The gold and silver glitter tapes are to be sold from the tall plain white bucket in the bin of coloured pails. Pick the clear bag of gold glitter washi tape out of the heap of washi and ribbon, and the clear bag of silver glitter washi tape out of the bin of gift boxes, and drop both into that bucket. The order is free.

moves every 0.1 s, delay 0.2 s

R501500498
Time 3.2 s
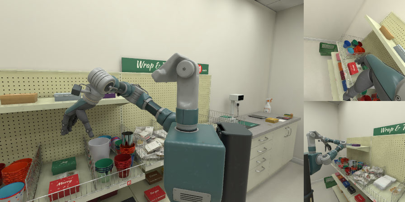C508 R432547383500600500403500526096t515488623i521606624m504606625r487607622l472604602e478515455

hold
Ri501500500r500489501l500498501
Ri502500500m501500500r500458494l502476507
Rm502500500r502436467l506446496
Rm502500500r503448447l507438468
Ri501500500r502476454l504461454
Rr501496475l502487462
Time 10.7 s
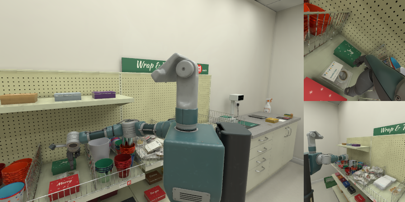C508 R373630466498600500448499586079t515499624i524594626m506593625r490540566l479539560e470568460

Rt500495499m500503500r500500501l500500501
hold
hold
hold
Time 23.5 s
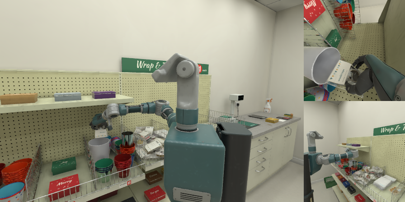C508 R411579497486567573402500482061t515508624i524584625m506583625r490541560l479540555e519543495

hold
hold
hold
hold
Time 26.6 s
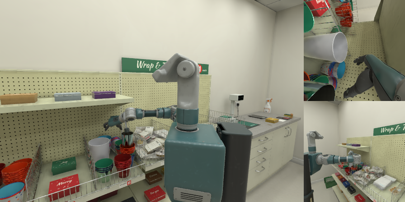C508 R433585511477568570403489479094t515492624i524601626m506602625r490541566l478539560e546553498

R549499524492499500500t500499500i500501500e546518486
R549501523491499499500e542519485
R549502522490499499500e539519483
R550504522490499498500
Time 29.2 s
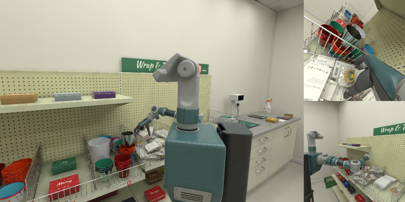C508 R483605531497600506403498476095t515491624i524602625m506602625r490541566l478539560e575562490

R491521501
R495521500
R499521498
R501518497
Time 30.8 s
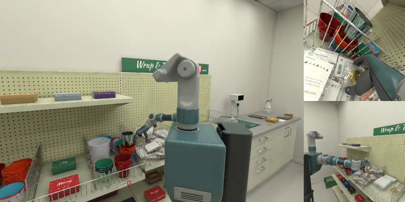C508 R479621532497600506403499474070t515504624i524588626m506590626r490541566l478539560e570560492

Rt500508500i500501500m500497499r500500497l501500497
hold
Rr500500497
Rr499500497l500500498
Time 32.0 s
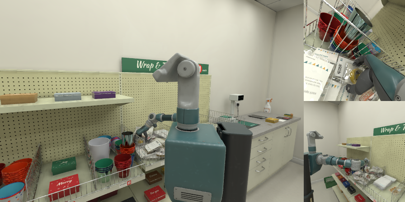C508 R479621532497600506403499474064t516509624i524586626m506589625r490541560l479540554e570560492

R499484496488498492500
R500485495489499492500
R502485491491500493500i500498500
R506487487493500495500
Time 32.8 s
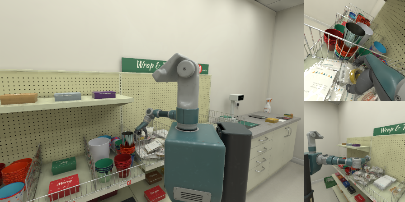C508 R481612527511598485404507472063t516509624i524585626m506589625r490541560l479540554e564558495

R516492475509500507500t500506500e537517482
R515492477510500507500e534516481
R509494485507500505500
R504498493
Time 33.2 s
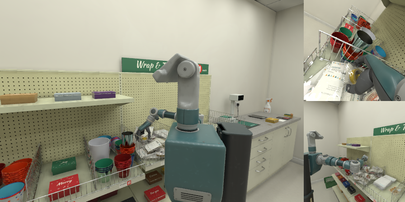C508 R487609518505600494404503473062t516509624i524585626m506588625r490541560l479540554e578564489

R500500499500500500500
hold
hold
R500499498
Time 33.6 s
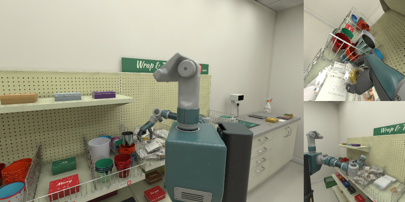C508 R489608514501600500404501473062t516510624i524585626m506588625r490541560l479540554e583567485

hold
hold
hold
hold
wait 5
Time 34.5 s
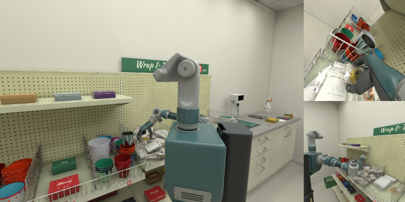C508 R489608514501600500404501473062t516510624i524585626m506588625r490541560l479540554e583567485

hold
hold
hold
hold
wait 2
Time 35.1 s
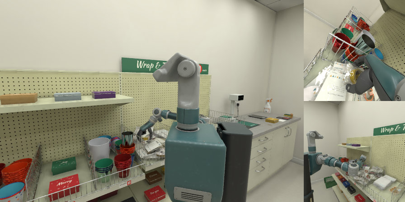C508 R489608514501600500404501473061t516510624i524585626m506588625r490541560l479540554e583567485

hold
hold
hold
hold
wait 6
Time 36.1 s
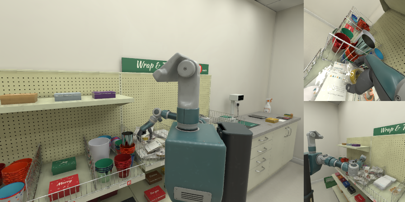C508 R489608514501600500404501473061t516510624i524585626m506588625r490541560l479540554e583567485

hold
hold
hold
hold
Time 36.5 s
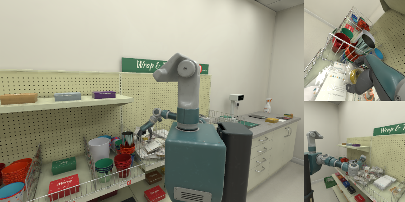C508 R489608514501600500404501473061t516510624i524585626m506588625r490541560l479540554e583567485

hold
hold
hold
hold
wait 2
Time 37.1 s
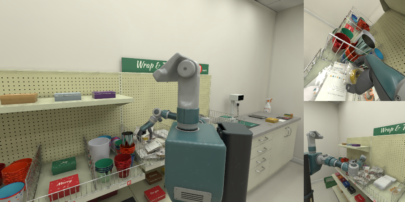C508 R489608514501600500404501473061t516510624i524585626m506588625r490541560l479540554e583567485

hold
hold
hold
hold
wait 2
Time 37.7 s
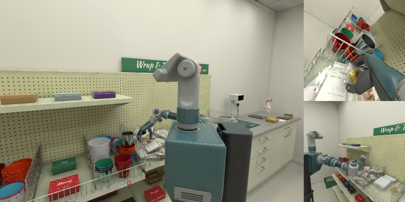C508 R489608514501600500404501473061t516510624i524585626m506588625r490541560l479540554e583567485

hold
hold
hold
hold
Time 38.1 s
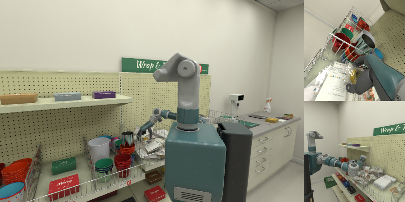C508 R489608514501600500404501473061t516510624i524585626m506588625r490541560l479540554e583567485

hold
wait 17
R510481507506502503500
R517463515512504506500
R515454516516506508500
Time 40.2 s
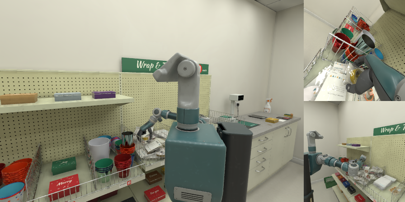C508 R489607514501600501404501473061t516510624i524585626m506588625r490541560l479540554e583567485

R504457512517506508500
R486463504518505508500e499503500
R471469497518505507500e491500506
R458474490518505506500
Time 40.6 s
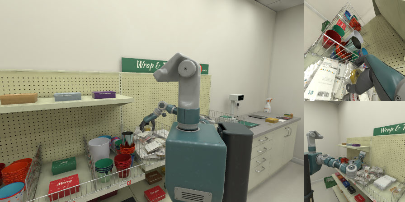C508 R493589522491597523402495480061t516510624i524585626m506588625r490541560l479540554e589568481

R452479486518505505500
R448484482518504505500
R447488481518504505500
R446492480518504505500
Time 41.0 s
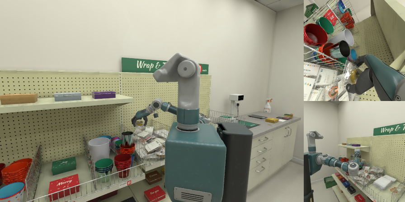C508 R475579519485587547402492485061t516510624i524585626m506588625r490541560l479540554e583566486

R446494480517504505500
R445497480517504505500
R446499480517505505500
R446501480518505505500
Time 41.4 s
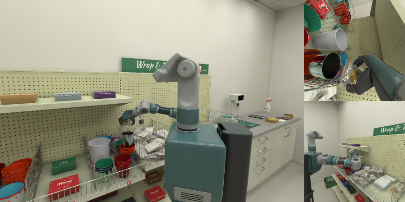C508 R453576512483572567402488487061t516510624i524585626m506588625r490541560l479540554e568558493

R446503480518504506500e438486505
R446506480518504506500
R448508481519504506500
R451514482519504506500i500498500
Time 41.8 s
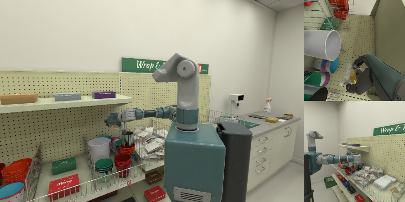C508 R430577504483553583402484490061t516510624i524585626m506588625r490541560l479540554e543552498

R455516484519504507500
R464519488519505507500
R475519491518504507500e457513484
R488512495512502505500m500496500
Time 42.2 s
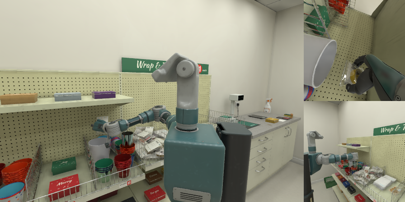C508 R410582498485528595403478491061t516510624i524585626m506587625r490541560l479540554e516552495

R497503498
hold
R501499499
hold
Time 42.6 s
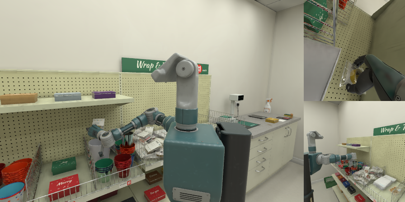C508 R405586497486514598404474490060t516510624i524585626m506587625r490541560l479540554e504555490

R500502498
R502509498
R503515497501500500500
R502518498
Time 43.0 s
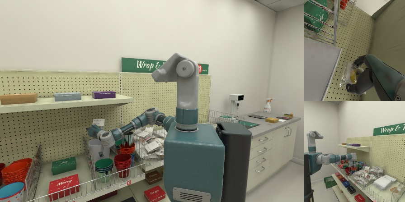C508 R405587497486515598404474490060t516510624i524585626m506587625r490541560l479540554e504555490

R501515498i500499500
R501508498t499498501i500504501m500502500r500500502l500500501
Rt499488501i500511501m500510500r500501503l501498503
Rt499484500i500514500m500514500r500500504
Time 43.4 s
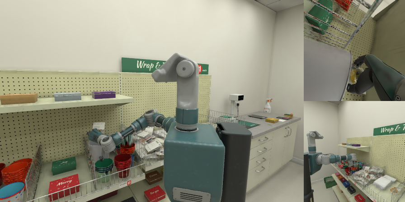C508 R405594496486514598404474490061t516510624i524585626m506587625r490541560l479540554e503559490

Rt500486499i500512499m500512500l501498503
Rt500492499i500506499m500506500r500500502l500500502
Rt500498499r500500502
hold
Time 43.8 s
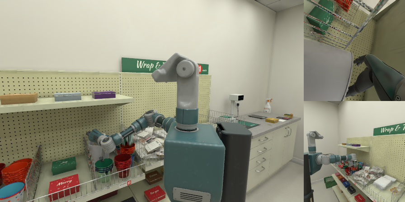C508 R405594496486514598404474490093t515493624i524600626m507601626r490541564l479538558e503559490

Rr500499501l500501501
R501499499r500499501
hold
hold
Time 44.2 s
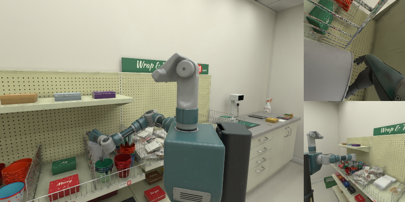C508 R405594496486514598404474490094t515492624i524601626m507602626r490541566l479539559e503559490

R503497500499500501500
R512488509492502501500t500503501i500498500m500501500
R523478519485503502500t500508502i499496501m500497500r500500499l500500499
R535476528481504503500t500501501i500498500m500499500r499500500l500499500
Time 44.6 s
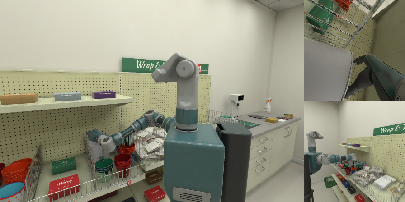C508 R406594497486515598404474490094t515492624i524601626m507602626r490540566l479539560e503559490

R543480532481505503500t500504500i500496500m500494500
R547486534482505503500t500505499i500498499m500491499
R548490533484505503500t500506499i500495500m500489500
R549493533484505503500t500507499m500495500r501500500l500501500
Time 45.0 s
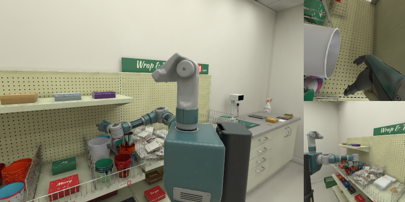C508 R421586509491539592405470504084t515498626i524596626m506598626r490540566l478539560e521555496

R549495532484506503500t500503500i500493500m500495500
R549497532484507503500t500504500i500491500m500495500
R550499531485507503500t500504500i500490500
R550500530485507503500i500496500m500495500
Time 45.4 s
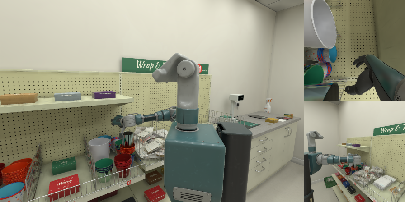C508 R441584522496559581407468518069t515505625i524590626m506589625r490540566l478539560e544555498

R551501530485507504500t500505500i500496500m500495500
R551503529485508504500i500496500m500495500
R551505529484509504500t500506500m500495500e538513485
R551507528484509504500t500509500i500495500m500495500e534516485
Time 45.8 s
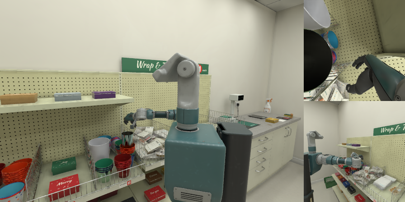C508 R461585535500575567411469534058t515510625i524583626m506583625r490540566l478539560e565556494

R551509528483509504500t500506500i500495500m500495500e531512485
R550512526483510503500t500509500i500495500m500495500e524507487
R548514524483511504500t500505500i500494500m500495500
R543516520483511504500i500494500m500495500
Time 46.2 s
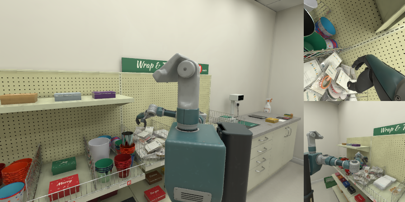C508 R482588547503588547419475552044t515518625i524576626m506577625r490540566l478539560e579561488

R537519516483510504500t500504500i500494500m500493500
R525524509483510504500t500504500i500494500
R514529502483510504500t500507500i500494500m500493500
R496536493483508503500i500494500m500495500e490502506
